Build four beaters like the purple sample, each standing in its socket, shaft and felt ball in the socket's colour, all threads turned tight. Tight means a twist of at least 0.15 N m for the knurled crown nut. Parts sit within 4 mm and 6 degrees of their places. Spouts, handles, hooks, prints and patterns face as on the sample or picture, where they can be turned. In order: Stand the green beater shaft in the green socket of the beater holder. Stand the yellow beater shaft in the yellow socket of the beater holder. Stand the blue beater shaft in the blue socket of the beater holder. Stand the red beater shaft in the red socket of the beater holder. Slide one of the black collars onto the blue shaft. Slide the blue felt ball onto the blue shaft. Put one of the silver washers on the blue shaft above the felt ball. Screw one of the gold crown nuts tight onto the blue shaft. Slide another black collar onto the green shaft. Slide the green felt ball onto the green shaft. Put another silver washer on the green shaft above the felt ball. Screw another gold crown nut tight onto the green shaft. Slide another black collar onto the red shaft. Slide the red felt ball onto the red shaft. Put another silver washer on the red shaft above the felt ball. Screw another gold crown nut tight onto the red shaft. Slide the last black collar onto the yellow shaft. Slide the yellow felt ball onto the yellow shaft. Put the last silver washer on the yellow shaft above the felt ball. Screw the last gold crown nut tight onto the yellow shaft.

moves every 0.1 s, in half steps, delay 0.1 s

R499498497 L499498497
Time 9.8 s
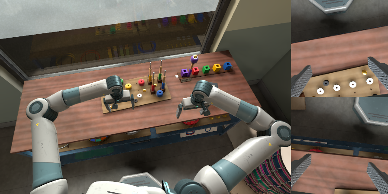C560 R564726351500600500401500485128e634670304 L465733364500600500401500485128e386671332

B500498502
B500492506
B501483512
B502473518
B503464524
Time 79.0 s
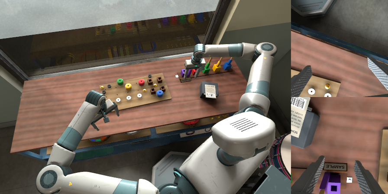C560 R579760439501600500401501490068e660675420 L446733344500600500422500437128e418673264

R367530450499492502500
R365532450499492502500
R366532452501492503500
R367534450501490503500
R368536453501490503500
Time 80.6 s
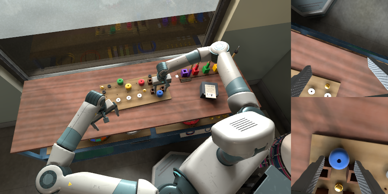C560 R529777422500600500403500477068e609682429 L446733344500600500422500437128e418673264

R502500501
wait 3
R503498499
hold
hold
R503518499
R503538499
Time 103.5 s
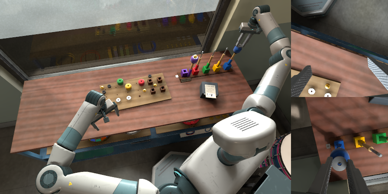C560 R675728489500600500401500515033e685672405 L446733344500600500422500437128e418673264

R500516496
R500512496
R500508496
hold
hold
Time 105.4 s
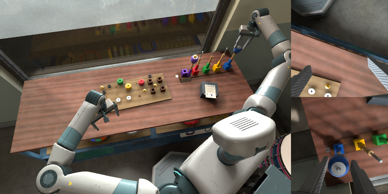C560 R673729482500600500403500524051e693676398 L446733344500600500422500437128e418673264

R406508397500530500500
R391520406497530501500
R382526413497530501500
R376530422497530501500
R374532427499530502500
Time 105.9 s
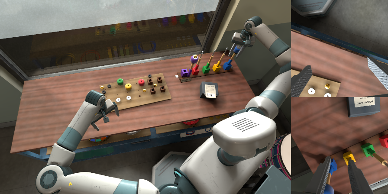C560 R654732464501600501410501543040e698678392 L446733344500600500422500437128e418673264

R372534433499530502500
R370536438498530504500
R365538443498528504500
R363538449498528504500
R364538453499528502500e437484561 Le503502503
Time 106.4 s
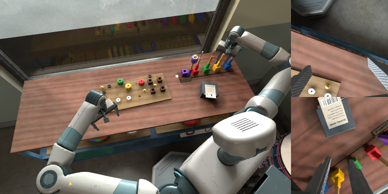C560 R629739452501600501420500561040e693677398 L446733344500600500422500437128e418673264

R364538458499530502500e427482563
R364538464499530502500e417476566
R364538469499530502500e407484570
R362538472499530502500e396484570
R363538475500530500500
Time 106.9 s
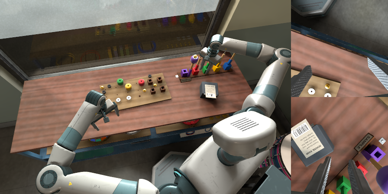C560 R602747445501600500434500575040e677673411 L446733344500600500422500437128e418674264

R362540479500530500500
R363540481499530502500
R362542485501530503500
R362542489501530503500
R360542493502528501500
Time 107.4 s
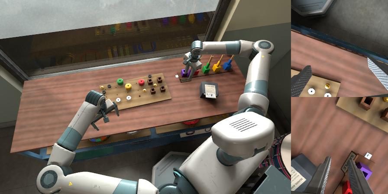C560 R575756442501600500451501587040e653673423 L446733344500600500422500437128e418674264

R361544496501528503500
R363544498501528503500
R363546503501530503500
R364548505502530501500e353524516
R365550508502530501500
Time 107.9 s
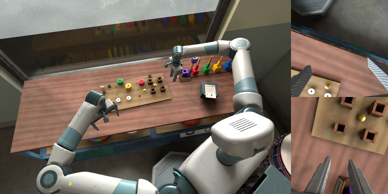C560 R547765442501600500470501595040e626677429 L446733344500600500422500437128e418674264

R371550508502530501500
R383552506502528501500
R405546505501528503500
R433538501501528503500
R463522500
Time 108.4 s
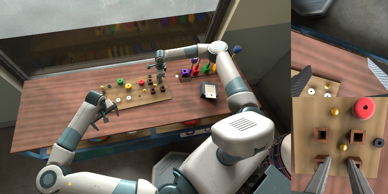C560 R523775444501600499489501599040e602683428 L446733344500600500422500437128e418673264

R483510500502512501500
R496502500
hold
hold
hold
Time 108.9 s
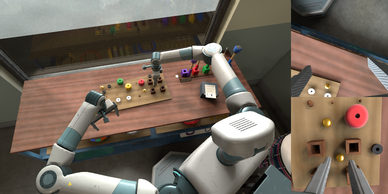C560 R520778444501600500497500600040e600684428 L446733344500600500422500437128e418673264

hold
hold
R504498500
R506498500
hold
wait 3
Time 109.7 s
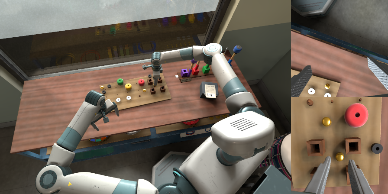C560 R520778444500600500497500600040e600684428 L446733344500600500422500437128e418673264

R500518500
R500540500
R500554500
R501556498
R501544498
R501532498
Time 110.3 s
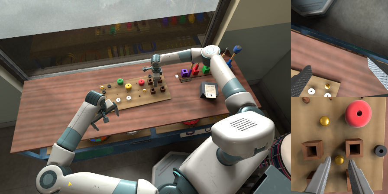C560 R520786444501600500497500600040e598690427 L446733344500600500422500437128e418673264

R503520499
R503510499
hold
hold
R501500498499500502460
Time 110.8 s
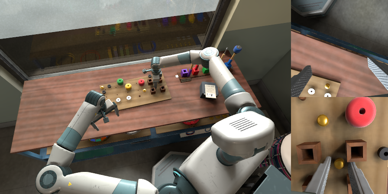C560 R520790444501600500497500600040e598691427 L446733344500600500422500437128e418673264

hold
hold
R501498498500500500500
hold
hold
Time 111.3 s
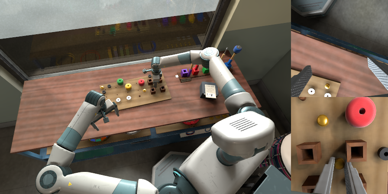C560 R520790444500600500497500600023e598691427 L446733344500600500422500437128e418673264

R503476499500496500500
R503448499500490500500
R507408505500482500500e515448506
R512378507500476500500e516432509
R520360515500474500500
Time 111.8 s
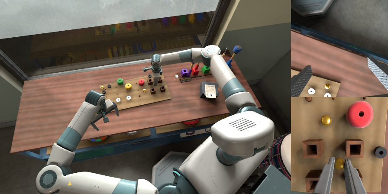C560 R521779445500600500489500599023e601685428 L446733344500600500422500437128e418673264

R533356520500472500500
R546358530498472499500
R559364537498470499500
R573374543498470499500
R586384550500470500500
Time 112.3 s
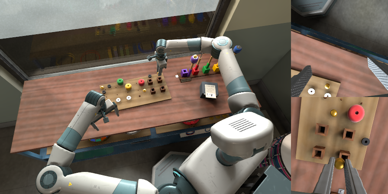C560 R529752451500600500470500595023e611671429 L446733344500600500422500437128e418674264

R597396552500472500500e577454497
R607406556501472498500
R616418556501472498500
R622428556501470498500
R629438554500470500500
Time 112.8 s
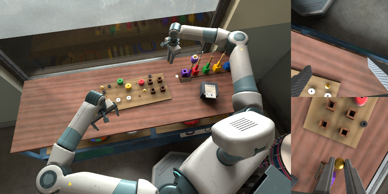C560 R550734462500600500451500587023e629664428 L446733344500600500422500437128e418673264

R632446553500470500500
R637454551500472500500
R640460548501472498500
R642466545501472498500e581496477
R643470541501472498500
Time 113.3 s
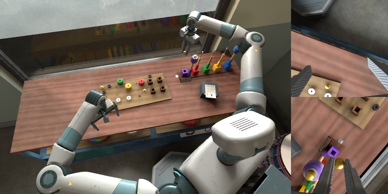C560 R577725472500600500435500576023e647663424 L446733344500600500422500437128e418673264

R645474537501470498500
R645478535501470498500
R649482532501470498500
R650486530500472500500
R650490524500472500500
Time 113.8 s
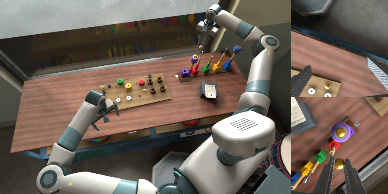C560 R606721480500600500421500561023e664665418 L446733344500600500422500437128e418673264

R649492522500472500500
R650494518501470498500
R651496516501470498500
R652500514501470498500
R651502512501472498500
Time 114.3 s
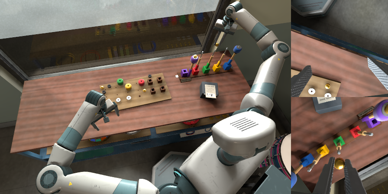C560 R636720484499600500410500544023e676668411 L446733344500600500422500437128e418674264

R651504510501472498500
R650506509501470498500
R646512507501470498500
R637516508501470498500
R610518512501470498500
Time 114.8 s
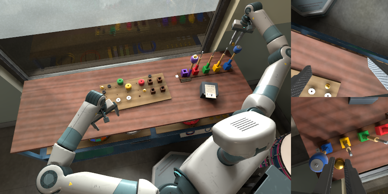C560 R665723487499600499403500525023e684671405 L446733344500600500422500437128e418674264

R581516513501472498500e496494500
R546510510501480498500
hold
hold
hold
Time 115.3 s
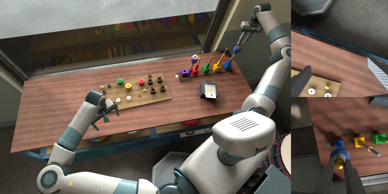C560 R676725489500600499401500513023e684671405 L446733344500600500422500437128e418674264

R501498498
hold
R499498497
hold
R498496495502498501500
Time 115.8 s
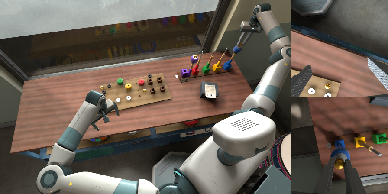C560 R676725489500600499401500513023e684671405 L446733344500600500422500437128e418674264

R498500495502488501500
R498502495502480501500
R498506495500480500500
R498508495
R500510496
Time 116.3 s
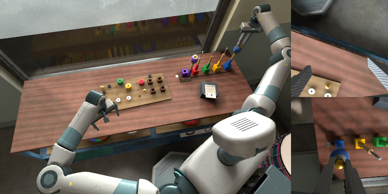C560 R675727489500600500400500503023e685671405 L446733344500600500422500437128e418674264

R500510496
R500508496
R499502497
hold
hold
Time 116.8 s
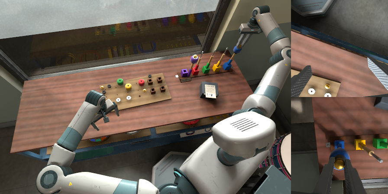C560 R675728489500600500400500502023e685672404 L446733344500600500422500437128e418674264

hold
R499500497500546500500
R500500496500592500500
R502500496502632501500
R502500496502648501500
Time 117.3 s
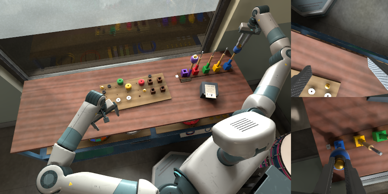C560 R675728489500600500407500538023e685672405 L446733344500600500422500437128e418674264

R502500496500652500500
R499500497500654500500
R499500497500654500500
R500500496500654500500
R500500496500654500500e496492500
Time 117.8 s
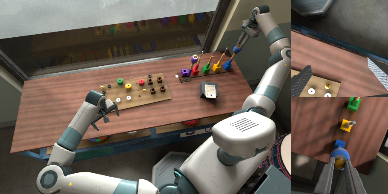C560 R675728489500600500485500599023e685673405 L446733344500600500422500437128e418674264

R502500496500654500500
R502500496500654500500
R502500496500652500500
R499500497500652500500
R500500496500652500500
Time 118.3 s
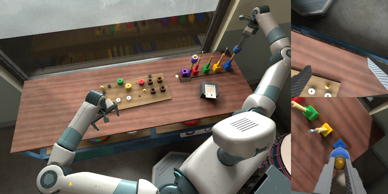C560 R675728489500600500578500563023e685672405 L446733344500600500422500437128e418674264

R500500496500654500500
R500500496500654500500
R502500496500654500500
R499500497500652500500
R499500497500652500500
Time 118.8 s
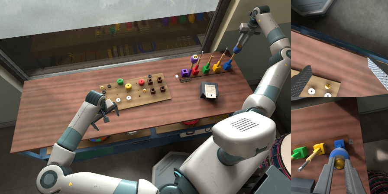C560 R675728489500600500594500465023e685672405 L446733344500600500422500437128e418674264

R499500497500652500500
R500500496500654500500e495492502
R500500496500654500500
R500500496500654500500
R501500498500652500500
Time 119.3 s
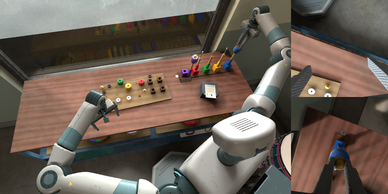C560 R675728489500600500517500401023e685672404 L446733344500600500422500437128e418674264

R501500498500652500500
R499500497500652500500
R500500496500652500500
R500500496500646500500
R502500496500612500500
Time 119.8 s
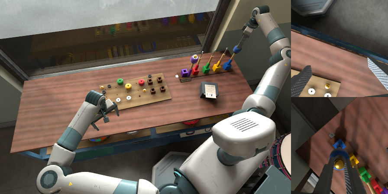C560 R675728489500600500424500435023e685672405 L446733344500600500422500437128e418674264

R500500496500570500510
R499500497500534500509
R499498497
hold
R500496496
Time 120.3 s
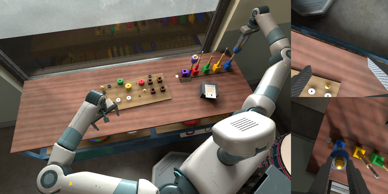C560 R675729489500600500408500462032e685673405 L446733344500600500422500437128e418674264

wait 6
R498496495
hold
R498496495
hold
hold
R500496496500454500500
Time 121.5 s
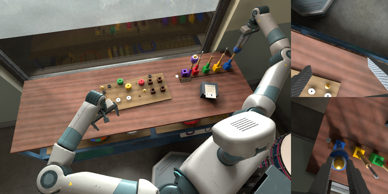C560 R675729489500600500408500461032e685673404 L446733344500600500422500437128e418674264

R500496496500406500500
R500496496500368500500
R499496497500354500500e495496502
R499496497500350500500
R499496497500348500500
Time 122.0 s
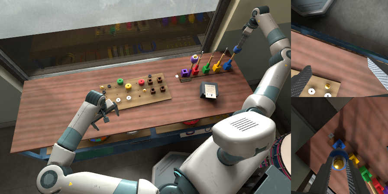C560 R675729488500600500452500412032e685673404 L446733344500600500422500437128e418673264

R499496497500346500500
R500496496500346500500
R500496496500346500500
R500498496500348500500
R499498497500348500500
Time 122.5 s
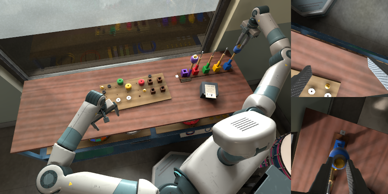C560 R675728488500600500552500415032e685673404 L446733344500600500422500437128e418673264

R499496497499348502500
R499496497499346502500
R500496496500346500500e495492502
R502496496502346501500
R502496496502348501500
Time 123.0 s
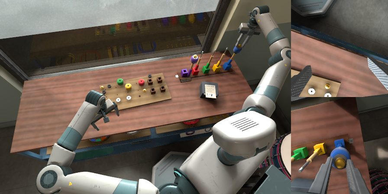C560 R675728488500600499600500503032e685672404 L446733344500600500422500437128e418673264

R502496496500348500500
R499498497500348500500
R499498497500348500500
R499496497500348500500
R500496496500346500500
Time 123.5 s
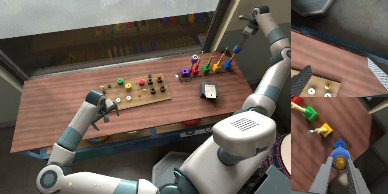C560 R675728489500600500548500588032e685673404 L446733344500600500422500437128e418673264

R500496496500346500500e494494504
R500496496500346500500
R499496497500348500500
R499496497500348500500
R501498498500348500500
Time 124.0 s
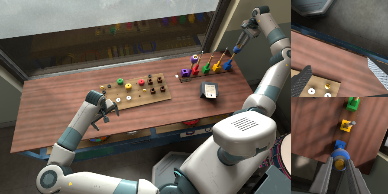C560 R675728488500600500448500586032e685672404 L446733344500600500422500437128e418673264

R499496497500346500500
R500496496500354500500
R500496496500394500500
R500496496500438500500
hold
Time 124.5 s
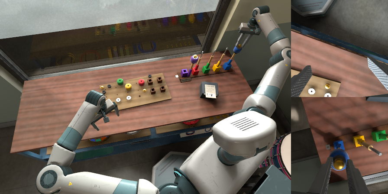C560 R675728488500600500400500510032e685673404 L446733344500600500422500437128e418673264

R499496497500492500469
hold
hold
hold
hold
hold
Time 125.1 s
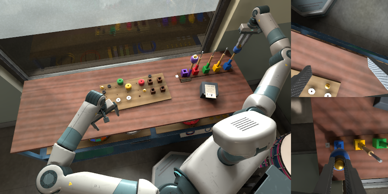C560 R675728488500600500400500503023e685673404 L446733344500600500422500437128e418673264

R500498496501546498500
R500498496501592498500
R500498496500632500500
R502498496500646500500
R502498496500650500500
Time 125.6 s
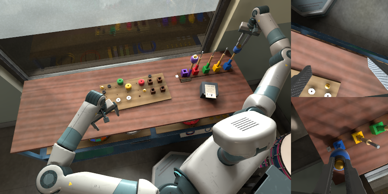C560 R675728488500600500418500557022e685673404 L446733344500600500422500437128e418673264

R502498496500652500500
R499498497500652500500
R500498496500652500500
R500498496500652500500
R500498496500652500500e493496506
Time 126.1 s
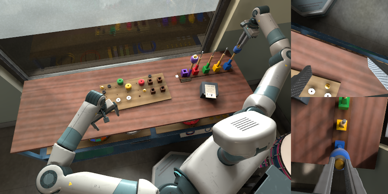C560 R675728488500600500507500600022e685674404 L446733344500600500422500437128e418673264

R500498496498652499500
R500498496498652499500
R500498496498652499500
R500498496500652500500
R500498496499652502500
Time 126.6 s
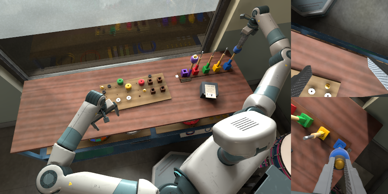C560 R675728489500600500589500545022e685673404 L446733344500600500422500437128e418673264

R500498496499652502500
R500498496499652502500
R500498496500652500500e494496504
R499498497500652500500
R499498497500652500500
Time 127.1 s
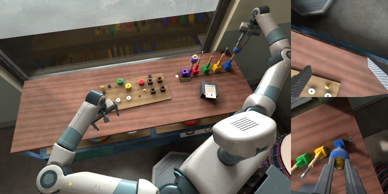C560 R675728488500600500584500446022e685673404 L446733344500600500422500437128e418673264

R499498497500652500500
R499498497500652500500
R500498496500652500500
R500498496500652500500
R500498496500652500500
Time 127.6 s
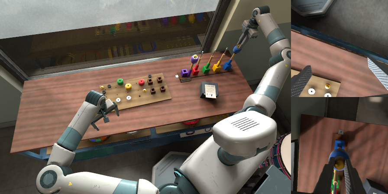C560 R675728488500600501486501401022e686674404 L446733344500600500422500437128e418673264

R500498496498652499500
R500498496498652499500
R500498496498644499500
R499498497500610500500
R499498497500568500510
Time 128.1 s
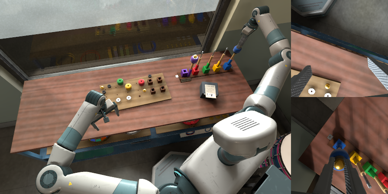C560 R675728488501600500414501448022e685674404 L446733344500600500422500437128e418673264

R499498497499532502509
Re497490503
hold
hold
hold
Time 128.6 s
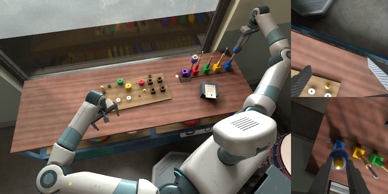C560 R675729488500600500408500461031e685674405 L446733344500600500422500437128e418673264

hold
R500498496500454500500
R500498496500408500500
R500498496500368500500
R499496497502354501500
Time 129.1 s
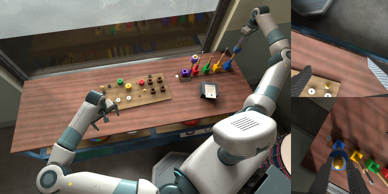C560 R675729488500600499428499430031e685674405 L446733344500600500422500437128e418673264

R499496497502350501500
R499496497502348501500
R502496496500346500500
R502496496500346500500
R499496497500346500500
